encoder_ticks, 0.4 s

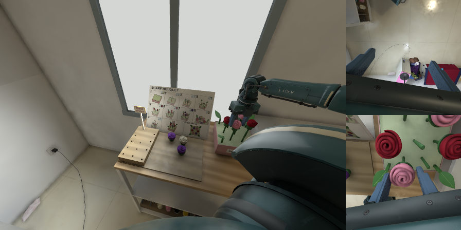R joints 69 106 -78 102 -86 80 29, 285 -573 199, 0 0 -100, -54 -84 0, 52. L joints 121 87 -89 133 115 -112 79, 268 337 359, 0 -1 -100, -48 88 -1, 110. Torso joints 414. Base. Head -36 37. Camera 100 -51 596, 65 -46 -60, -58 -81 0
2833,3252,1155,3205,1067,2959,2377,52,3429,3043,1035,3558,3352,775,2943,110,414,0,0,2048,1643,2470

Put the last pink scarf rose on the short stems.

2816,3246,1130,3201,1062,2917,2378,42,3429,3043,1035,3558,3352,775,2943,110,414,0,0,2048,1644,2470
